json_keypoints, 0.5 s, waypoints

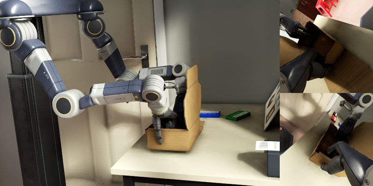R 507 -1 50, -1 0 -100, -21 98 0, 17, tips 15 27 126, 24 59 125, 6 59 124, -11 45 68, -21 39 57. L 503 217 22, 26 14 -96, -5 99 13, 0, tips 18 -41 124, 21 -56 127, 3 -51 122, -10 -40 66, -22 -39 60. Base. Camera 1124 -1117 498, -52 83 -21, 86 51 -7
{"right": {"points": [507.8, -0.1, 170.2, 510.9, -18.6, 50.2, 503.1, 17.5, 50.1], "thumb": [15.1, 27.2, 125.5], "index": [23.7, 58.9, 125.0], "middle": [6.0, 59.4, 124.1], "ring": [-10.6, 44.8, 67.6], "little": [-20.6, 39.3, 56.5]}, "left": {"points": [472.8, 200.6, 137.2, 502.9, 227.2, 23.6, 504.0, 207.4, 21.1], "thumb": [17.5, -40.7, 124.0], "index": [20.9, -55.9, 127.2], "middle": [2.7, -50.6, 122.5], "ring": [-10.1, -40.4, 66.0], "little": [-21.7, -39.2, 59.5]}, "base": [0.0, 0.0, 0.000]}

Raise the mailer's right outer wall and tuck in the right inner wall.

{"right": {"points": [519.6, -51.6, 162.5, 512.6, -17.3, 47.3, 509.0, 1.0, 54.6], "thumb": [18.0, 41.7, 122.1], "index": [22.8, 55.6, 124.3], "middle": [5.9, 57.5, 123.3], "ring": [-10.7, 44.3, 61.2], "little": [-20.5, 39.7, 52.6]}, "left": {"points": [472.9, 201.5, 122.7, 501.2, 229.7, 9.1, 502.3, 209.8, 6.2], "thumb": [17.7, -58.0, 116.6], "index": [21.8, -57.9, 127.8], "middle": [4.3, -42.4, 118.6], "ring": [-9.8, -39.9, 66.6], "little": [-21.1, -39.2, 60.4]}, "base": [0.1, -0.4, -0.002]}
